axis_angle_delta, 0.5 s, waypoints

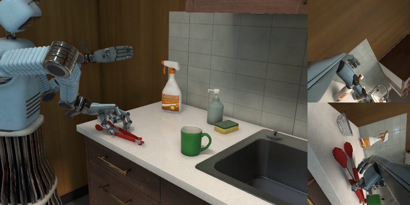R 484 -58 28, 46 -40 -79, 71 70 5, 55, tips 19 56 126, 25 124 128, 6 130 126, -10 63 66, -21 61 57. L 443 347 304, 51 -86 5, -85 -51 -16, 108, tips 16 -23 126, 25 -155 127, 7 -155 127, -11 -156 122, -28 -156 103. Camera 661 -1262 523, -2 95 -30, 100 2 0

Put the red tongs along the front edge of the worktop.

right position: 1.0 0.0 7.3; gripper: 5.5; thumb: -0.3 -0.3 0.2; index: 0.0 0.1 -0.1; middle: 0.1 -0.5 0.1; ring: 0.0 0.0 0.4; little: 0.1 0.0 0.3
left position: 0.0 0.0 0.0
